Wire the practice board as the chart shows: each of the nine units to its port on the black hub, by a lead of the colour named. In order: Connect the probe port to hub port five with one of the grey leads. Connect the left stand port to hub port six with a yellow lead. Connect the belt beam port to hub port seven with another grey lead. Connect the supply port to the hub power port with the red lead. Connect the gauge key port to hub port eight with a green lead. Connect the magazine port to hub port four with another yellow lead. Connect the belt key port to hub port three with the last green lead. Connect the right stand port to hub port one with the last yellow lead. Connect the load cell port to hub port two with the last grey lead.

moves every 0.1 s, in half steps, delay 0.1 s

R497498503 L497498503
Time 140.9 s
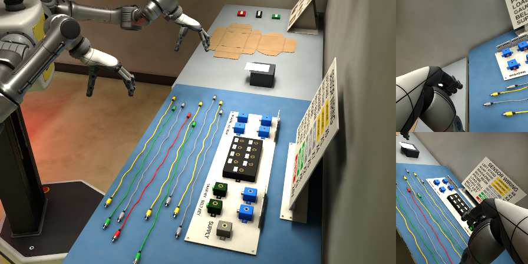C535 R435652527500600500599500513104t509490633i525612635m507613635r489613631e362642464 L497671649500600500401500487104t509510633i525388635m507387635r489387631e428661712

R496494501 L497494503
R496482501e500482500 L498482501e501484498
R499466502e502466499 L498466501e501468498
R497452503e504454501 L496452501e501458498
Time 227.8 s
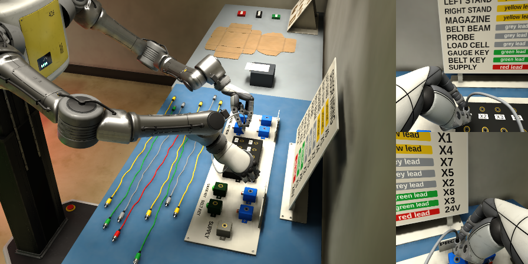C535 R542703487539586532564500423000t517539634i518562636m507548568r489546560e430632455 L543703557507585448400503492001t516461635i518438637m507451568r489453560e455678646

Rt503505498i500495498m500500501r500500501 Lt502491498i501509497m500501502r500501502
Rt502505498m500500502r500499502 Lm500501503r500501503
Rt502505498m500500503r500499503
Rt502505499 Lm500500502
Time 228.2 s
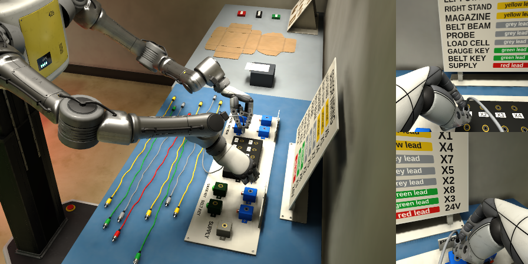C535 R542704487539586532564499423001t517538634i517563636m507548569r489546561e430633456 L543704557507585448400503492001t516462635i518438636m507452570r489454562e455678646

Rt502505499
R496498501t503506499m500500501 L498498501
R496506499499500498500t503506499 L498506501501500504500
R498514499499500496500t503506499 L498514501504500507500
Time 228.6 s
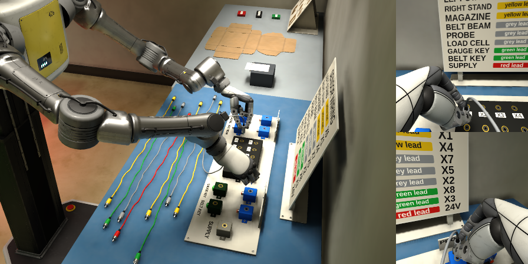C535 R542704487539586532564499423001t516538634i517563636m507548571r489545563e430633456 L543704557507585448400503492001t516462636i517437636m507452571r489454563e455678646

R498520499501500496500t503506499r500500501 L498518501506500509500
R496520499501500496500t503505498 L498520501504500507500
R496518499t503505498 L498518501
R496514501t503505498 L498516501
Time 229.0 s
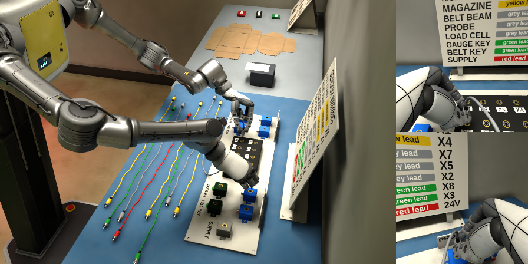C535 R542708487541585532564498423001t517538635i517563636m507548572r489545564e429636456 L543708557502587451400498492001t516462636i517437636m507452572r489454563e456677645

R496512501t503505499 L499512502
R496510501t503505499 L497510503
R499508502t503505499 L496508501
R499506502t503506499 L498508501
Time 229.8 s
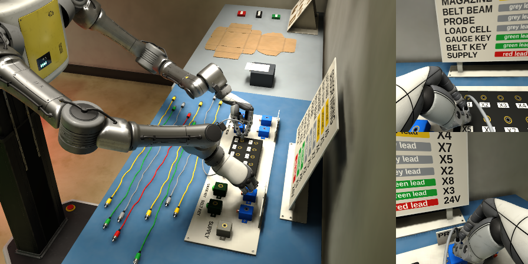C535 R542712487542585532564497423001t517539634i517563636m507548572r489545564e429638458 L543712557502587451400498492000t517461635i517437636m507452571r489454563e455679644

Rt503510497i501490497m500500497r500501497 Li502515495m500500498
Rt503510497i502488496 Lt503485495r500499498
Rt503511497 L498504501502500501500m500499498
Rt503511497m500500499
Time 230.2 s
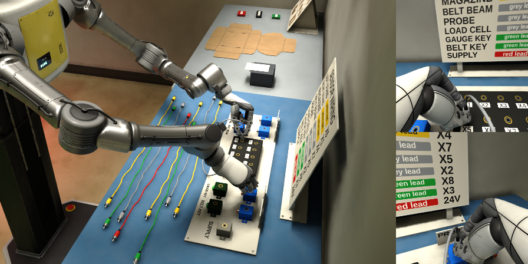C535 R542712487542585532564497423000t517539634i517563636m507548569r489546561e429638457 L543712557502587451400498492000t516461635i517438636m507452569r489453561e455679644

R497502503498500499500t504518494i503481493 L496504501500500500500t504477492i504522491m499500500r500500501
R495502505495500495500t505526489i505473488 L494504502499500496500t505469487i506530486m500501501
R495506505493500496500t505527488i505472487 L494506502501500496500t505468486i506531485
R497510503t505527488 L496512499t505468486m500500499r500500499
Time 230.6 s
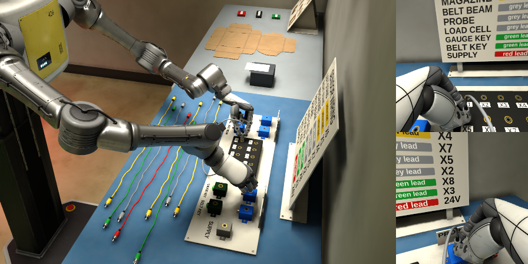C535 R541712487543585530564495423000t517540634i517562636m507548568r489546561e429638457 L543712557503587451400499492000t517461635i517438636m507452569r489453561e454679644

R499514502 L498516499t505469486
R498518501t505526489 L498520499t505469486
R498520501 L498522499t505469487
R498520501 L498524501t505470487
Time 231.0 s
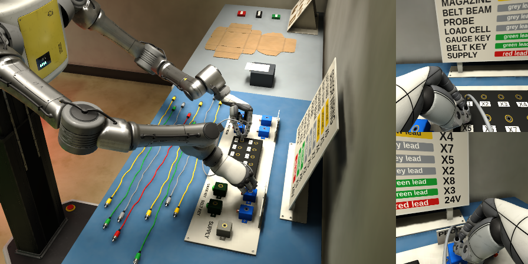C535 R541713487544585529564493423000t517541633i518562636m507548568r489546561e429639458 L543713557505587451400501492000t517460635i517438636m507451568r489453560e454680643

R500522500 Lt505470487
L499516498t505469487
R498510501 Lt505469487
R501508502 L498510501
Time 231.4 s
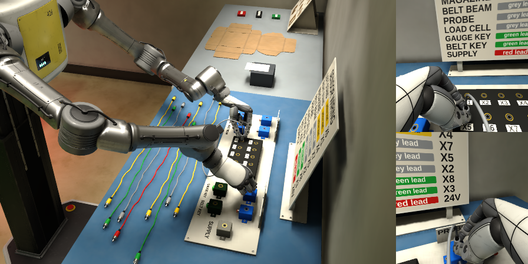C535 R541714487545585529564493423000t517541633i518562636m507548568r489546561e429640459 L543714557505587451400501492000t517460635i518438636m507451568r489453560e453680643

R501506502 L498508501
hold
hold
R498500501t502513496i502485495 L498502501t502484495i502516494e504494501
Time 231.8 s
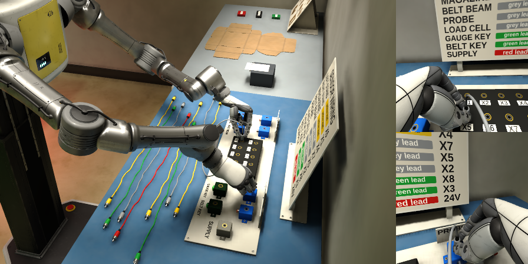C535 R541714487544585529564493423000t517541633i518562636m507548568r489546561e429640458 L543714557504587451400500492000t517461635i518439636m507451568r489453560e453680643

R498498501t500501500i500499500 L498498501t500500499i500501500e506492500
R498498501t500499500i500501500 L498498501t500501500i500499500e504496499
hold
Rt500500499i500501499 Lt500499500i500499500
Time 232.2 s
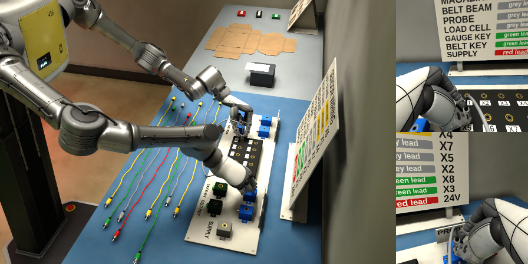C535 R541714487544585529564493423001t517539634i518563636m507548568r489546561e429640458 L543714557504587451400500492002t516463635i517437637m507451568r489453560e454680644

Lt500500499
Rt499496500i499505500m500500501r500500501 Lt500504499i500496499m500500501r500500501
Rt499493500i499507500m500499505r500498505 Lt499507499i499492499m500500502r500502505
R496496501t499493500i499505500r500497507 Li499492498m500501507r500503507
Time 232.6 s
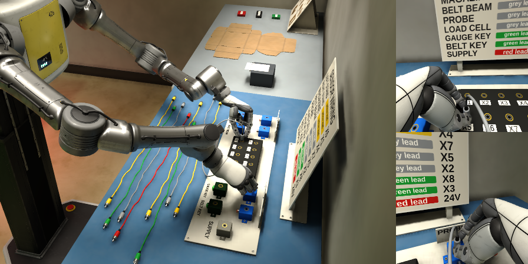C535 R541714487544585529564493423005t516536634i517566635m507548569r489546561e429640458 L543714557504587452400500492005t516465634i517435636m507451568r489453561e454680644

Rt499496501m499499508r500498507 Lt499503500i499496500m500501505r500503507
Rr500499505 Lm500501508r500501506
Rm499500505r500500504 Lt500499500i500502500r500500504
Rt500501500 Li500502500m500500506
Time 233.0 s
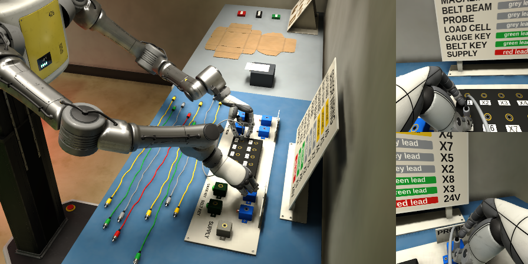C535 R541714487544585529564493423011t515531635i517570635m507547577r489543569e429639458 L543714557504587452400500492012t515469634i516429636m507453576r489457569e454680644

Rm500500503 Lm500500502
R494492500 L499492504m500500502r500500501
R489480497 L498480509
R483464492 L496464516
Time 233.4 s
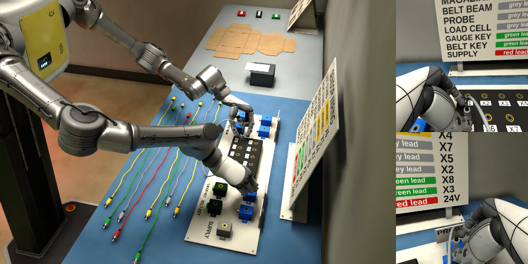C535 R540713487544585529564493423011t515531634i517570635m507546580r489544571e429639457 L543713557504587452400500492011t515469634i517430636m507453580r489456571e454679644

R478448489 L495448520
R474436488495498504500 L493436527506502498500
R472430489486494510500 L492428533516504498500
R471434493479490516500 L493436535525506499500e535448522
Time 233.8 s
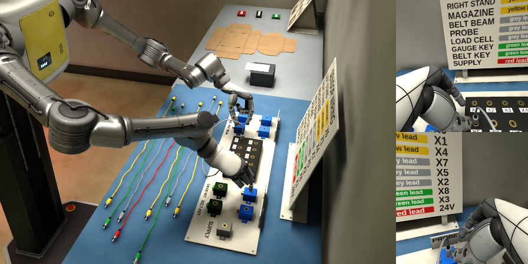C535 R536702484542587526564491424011t515531634i517570635m507546580r489544571e426633451 L542701562505589454400501492011t515469634i517430636m507453580r489456571e456676649

R470448496476488519500 L492450538529508500500
R466464497475486521500 L489464544531508498500
R464474497473486522500 L488474549532508497500
R460478498472486520500 L488480553535508499500
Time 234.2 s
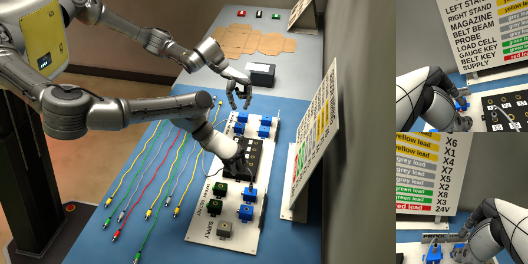C535 R529692482528595513572488432011t515531634i517570635m507546580r489544571e425621448 L540692572504596474400504498011t515469634i517430636m507453580r489456571e461667655

R456484499472488520500 L485484558533508499500
R452490499470488521500 L482490563532508497500
R450492499470488521500 L481494567532508497500
R448496498473488522500 L482498571533508499500e500468537
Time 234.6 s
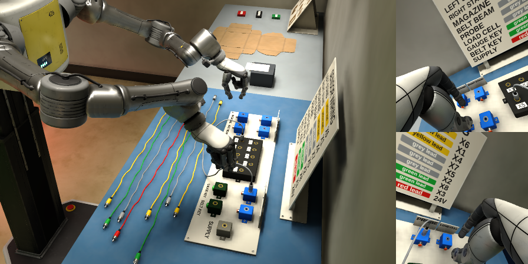C535 R519689481514599494580485442011t515531634i517570635m507546580r489544571e426613448 L538689586506600498400506505011t515469634i517430636m507453580r489456571e463660662

R445500496473488522500 L483500575533508499500
R445502496472488520500 L481502576532508497500
R443506497472488520500 L479506576532506497500
R441510497471488522500 L480508578532506497500
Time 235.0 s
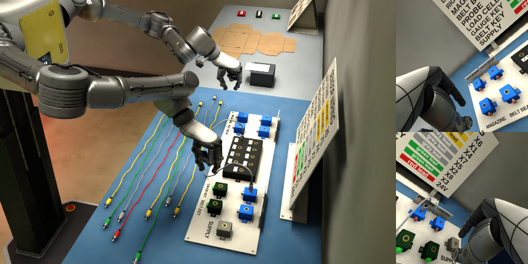C535 R507690480502597475587486453011t515531634i517570635m507546580r489544571e426608448 L534690603509597522401506513011t515469634i517430636m507453580r489456571e461654672

R441514497471488522500 L479512576533508499500
R446518498472488520500 L481518574533508499500
R448524498472488520500 L482524569531508498500e486484531
R452534499473488522500 L484534562531508498500
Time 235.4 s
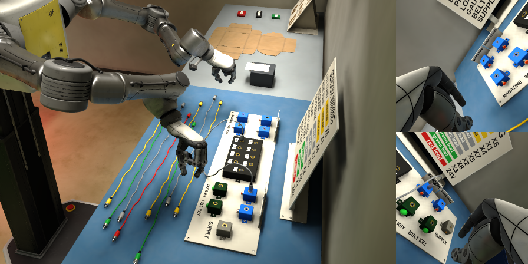C535 R495693478491589455593491464011t515531634i517570635m507546580r489544571e427605450 L530693621512589544402504519011t515469634i517430636m507453580r489456571e457651681

R458546499472488520500 L486544554532506497500
R468558498476488517500 L488558541529506498500
R479570499481492514500 L492568523522506498500
R487566499488496509500 L494564510514502498500
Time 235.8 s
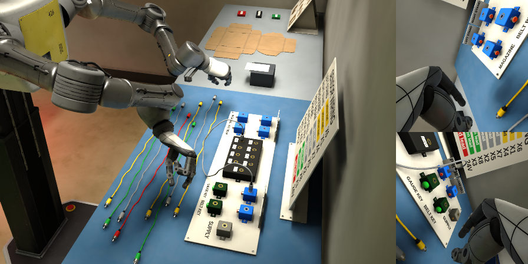C535 R487703477484577438596498473011t515531634i517570635m507546580r489544571e432610455 L528704633516577561403500525011t515469634i517430636m507453580r489456571e453651685

R494552500 L494552502
R498532499 L496532499
R498512499
L496500499
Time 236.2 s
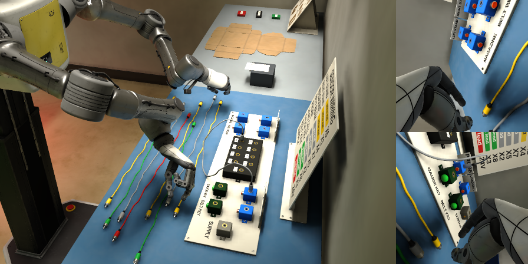C535 R486713477483574435597500474011t515531634i517570635m507546580r489544571e435617459 L528714633517574565403500525011t515469634i517430636m507453580r489456571e452657683

Le506494498
hold
hold
hold
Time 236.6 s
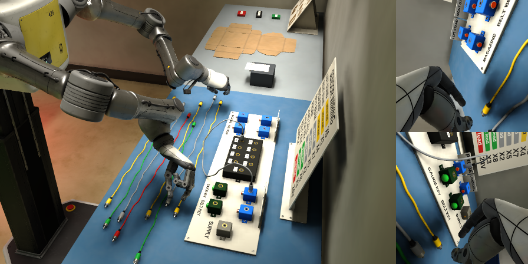C535 R486713477483574435597500474011t515531634i517570635m507546580r489544571e435618459 L528714633517574565403500526011t515469634i517430636m507453580r489456571e452656683

hold
hold
R498500499 L498496499
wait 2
R498498499
hold
R498500499498500501500t500502500i499499500 L498500499502500499500t500498500i500502500
R498514501488500503500t500503499i500498499 L497514497512500497500t500497499i500504499
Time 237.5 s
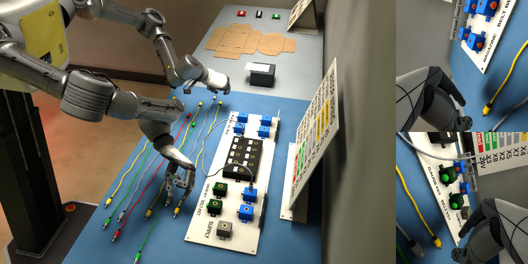C535 R486714477483574436597500474011t515531634i517570635m507546580r489544571e435618459 L528714633517575564403500526011t515469634i517430636m507453580r489456571e452656683

R499530502477500506500t501511497i501490497m500501498r500500498 L496528495523500494500t501491498i501510497m500500498r500500498
R499536504469500506500t500501500i500498500m500501500r500499500 L496534495531502492500t500499500i500502500m499500500r500501500
R499536504467500507500t500506499i500494499m500500499r500500499 L496536495535502491500i500498501r500500501
R497536505473500507500t501512496i502489496m500500497r500501497e528540571 L496536495529500492500m500500501r500500501
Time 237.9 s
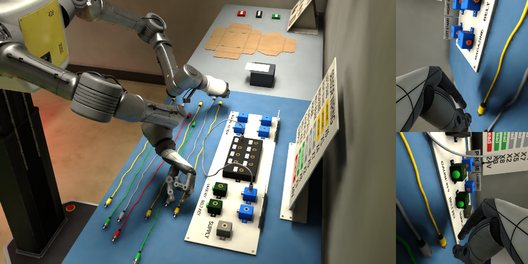C535 R486719477480563425597500474001t517538633i517564634m507547579r489543570e439624468 L528718633520563575403500526001t516463633i517437634m507453579r489457570e453661677

R497534503481500505500t499497501i499502501m500500501r500500501e525526568 L495534495519500495500
R498526501488500501500i499506502e515516548 L495526497510500497500
R498520501e507514527 L498520499
R498512499t499495501e504508514 L498512499
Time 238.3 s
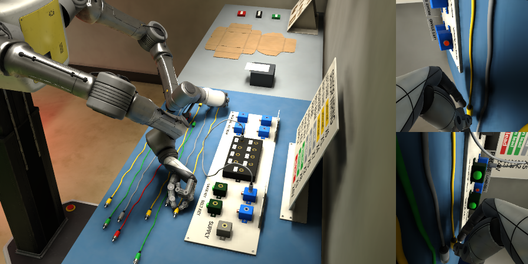C535 R486725477477550416596500474001t517538634i517564635m507547579r489543571e444630481 L527726633522550584403500526007t516466634i517433636m507453580r489457571e454666670

R498506499 L498506499
R498502499t500499500
hold
Li500499500
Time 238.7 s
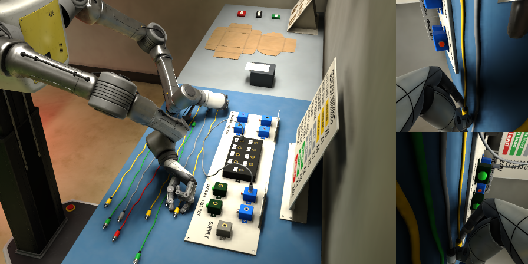C535 R486727477477549416596499474007t516534634i517567635m507547580r489543572e445631483 L528727633522550584403500526007t516466634i517433636m507453580r489457571e454667669

Ri500501500
Rt500502500i500499500 Lt500499500i500502500
Rt501505500i500496500 Lt501496500i501505500
hold
R498500499t501506500i501495500 Lt501496500i501506500
Rt501507499i500495500 Lt501496500i501507499
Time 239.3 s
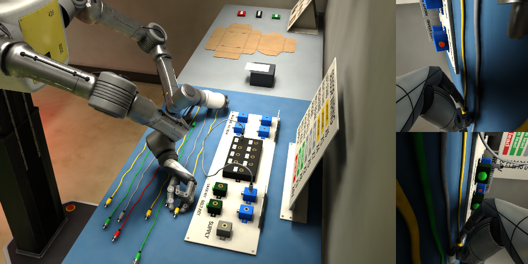C535 R486727477477549416596500474005t516535635i517565636m507547580r489543572e445631483 L528727633523550584403500526004t516464634i517434636m507453580r489457571e454667669

Rt501508499i500495500 Lt501496500i501508499
Rt501506499i500497500 Lt500499500i501505499
Rt501507498i501495498m500500499r500501499 Lt500495498i501508497m500500499r500500499
Rt501511496i502491496m500500497r500500497 Lt501490497i502512496m500500497r500500497
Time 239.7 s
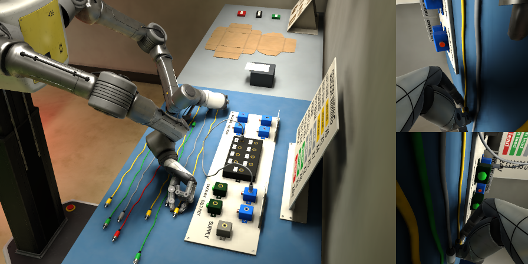C535 R486727477477549416596500474002t516537635i517563636m507547580r489543572e445631483 L528727633523550584403500526002t516462635i517436637m507453580r489457571e454667669

Rt501515495i502487495m500500496 L496500501t501488496i502514495m500500496
Rt501515495i502488496r500500497 Lt501488496r500500497
Rt501514496m500500497r500500497 Lt501488496m500500497r500500497
Rt501514496m500500497r500500497 Lt501489496m500500497r500500497
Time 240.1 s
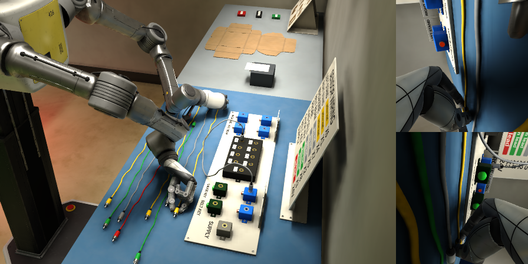C535 R486727477477549416596500474001t516538635i517562635m507547577r489543569e445631483 L528727633523550584403500526000t517461634i517437636m507453576r489456568e454667669

Rt501514496m500500497r500500497 Lt501489497m500500497r500500497
R498498499t501514496m500500497r500501497 L498498501t501489497m500500497r500499497
R498492499t501514496m500500497r500501497 L498492501t501489497m500500497r500499497
R498482501502500499500t501511497i502490497m500500497r500501497 L498482499498500501500t501489496m500500497r500499497
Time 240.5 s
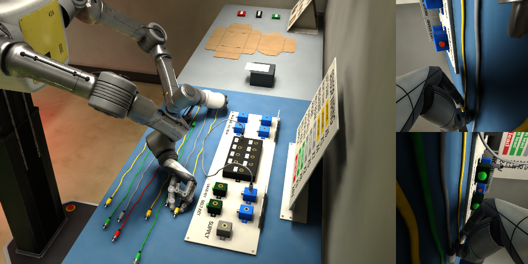C535 R486727477477549416597500474001t516538635i517562636m507548574r489544565e445631482 L528727633522550584403500526000t517461634i517438636m507453573r489456565e454667669

R499466502510500497500t501507498i501493498m500500497 L497464497490500503500t501492497i502510497m500500497r500499497
R499450504519500495500t501506498i501494498r500502499 L494448493483500505500t500495498i501507498m500499498r500499499e504470524
R499442511529500492500t501507498m500500499r500501501 L492440488473500507500t500495499m500499500r500499501e504464530
R502442514531500492500t501507498m500500501 L493440483469500506500t501493498m500500501
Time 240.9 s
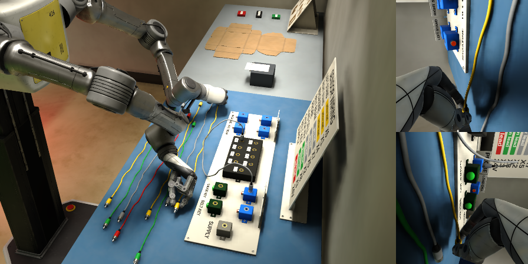C535 R486721478479556420597500474001t516538635i517562636m507548570r489545562e444623478 L527721632521556580403500526001t516462634i517438636m507452570r489455561e454664673

R500462508519500495500t501509498i501492498 L494460487481500505500t501493498
R499486502t501510497i501491497m500501500 Lt501493498i501506498
Rt501508498i501492498m500500499r500500499 Lm500500501r500501501
Rt501506498i501494498
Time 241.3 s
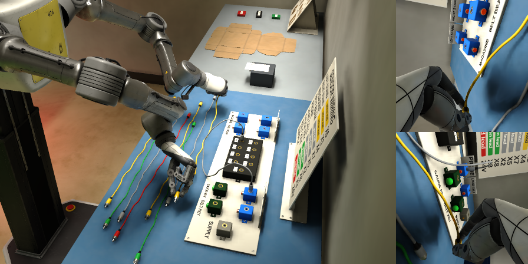C535 R486713481482568429597499474001t516538635i517563636m507548571r489546563e442615471 L526713629519568571404500527001t516462634i517438636m507452571r489454563e454659678

Rm500499501r500500501 Lm500500501
R496498499502500499500
Rt501507498m500500502
hold
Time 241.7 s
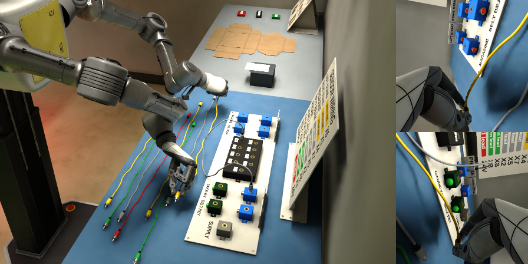C535 R487714481481568429597500474001t516538635i517563636m507547571r489545563e442614471 L526714629519568571404500526001t516462634i517438636m507452572r489455564e454659678

hold
R499472498504502499500 L498472501494498500500
R499442498509502495500 L498442501489496499500
R498420501516504491500t501507498i501493498 L500418500483494498500
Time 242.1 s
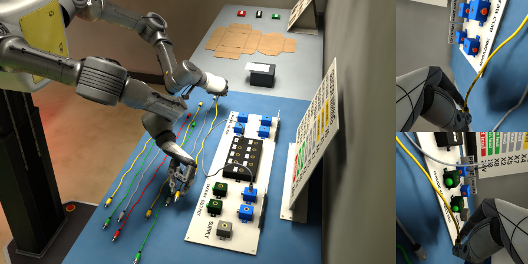C535 R487712481481569430597500474001t516538635i517563636m507548572r489546564e441613470 L527712629519569570403500526001t516462634i517438636m507452572r489455564e454658679

R502410506522506490500t501507498e469442457 L503408497477490498500e509462518
R509414512525506487500t501508498i501492497m500500499 L511412493470488498500
R517430518527506486500t501509498i501491497r500500499 L516428489468488498500t501493498i501508498
R524446527529508486500t501511497i501490496m500500497r500500498 L521444486468488498500i501506498
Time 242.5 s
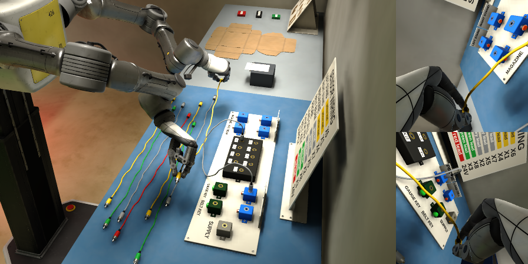C535 R488694483486580442595496471001t516538635i517563636m507548572r489546564e435600461 L528694628516580558402505519001t516462634i517438636m507452572r489455564e455651683

R530456533531508485500t501512496i502489496r500501497 L526454482466488499500
R535464538531506485500t501511497i502490497m500501497 L532464479466488499500
R537472544529506486500t501512497i502489497 L533472476468488496500t501494499
R540478549529506486500t501513496i502488496 L537476475468488496500e512502482
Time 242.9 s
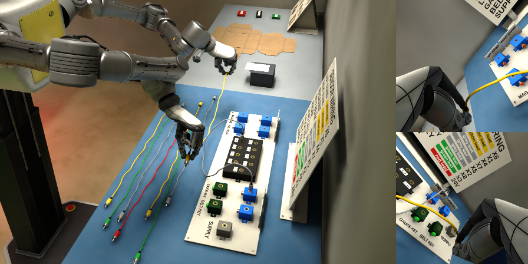C535 R495685491492592462593493464001t516538635i517562635m507548569r489546561e432595457 L534685624512592537401509508001t516462634i517438636m507452572r489455564e456649683

R543482552531506485500t501513496 L539480475466488497500t501493498i501507498
R546486556531506483500t501512496 L542484472466488497500
R547492560531506483500t501512496 L542490470468488496500t501492498i501508498
R550494561531506483500 L543492468468488496500t501491497i501509497m500500499r500499499
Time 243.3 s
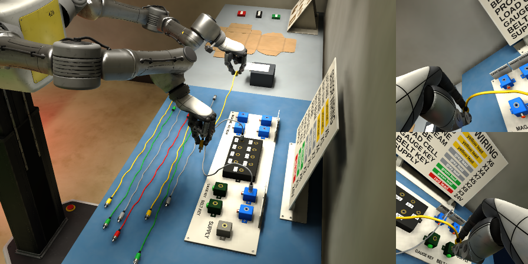C535 R506681504501599484590492458001t516538635i518562636m507549568r489546561e433598458 L543681617510598514401511496001t516462634i517437636m507452572r489455564e458651679

R550498563531506483500 L545496467466488497500t502490497i502511497m500500497r500499498
R551502565531506483500 L545500467466488497500t502489496i502512496
R551504565531506483500 L545502467468488496500t502487496i502512496m500499497r500499498
R550508563529506484500 L545506467467488494500t502488496
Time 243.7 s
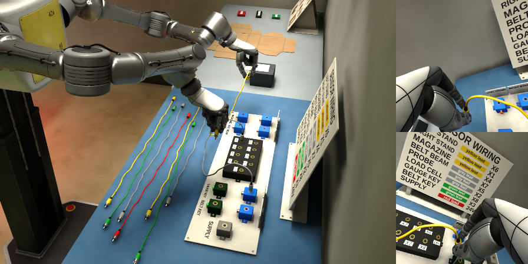C535 R518680519512599506587492452001t516538635i518562636m507549568r489546561e437604463 L553681609511599490402509484001t517462634i517438636m507452570r489454562e460655672

R550512563531506483500 L545510467467488494500t502488496i502512496e508520462
R548518562531506483500 L542516470468488496500t502488496
R544526556531506483500 L540522471468488496500
R539546552527506484500 L534544472470488496500
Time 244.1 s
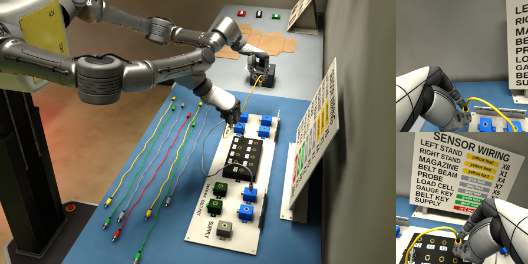C535 R531683533523593527584494446001t516538635i518562636m507549568r489546561e441613470 L564683602515593467404506473001t517462634i517438636m507451568r489453561e462659664

R533562545524506487500 L529560476474490497500
R521570530514504492500 L519568485484494496500
R508568512 L506566492
R499556504 L497554497
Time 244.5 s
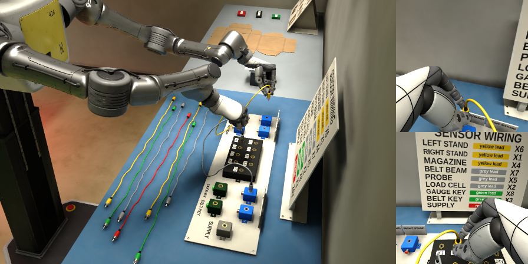C535 R539695543531586540582497442001t516538635i518562636m507549568r489546561e444626477 L571694596518586452406501466001t517462634i517438636m507451568r489453561e461666657

R496540499 L495538497t502490497i502510497r500500499
R496520499t502511497i501490497 L495520497t501494498i501507498
Rt501507498i500493498 Lt501494499i500506499m500501502r500501501
Rt501506498i500494498m500499502r500499501 Li500506498m500501503r500501503
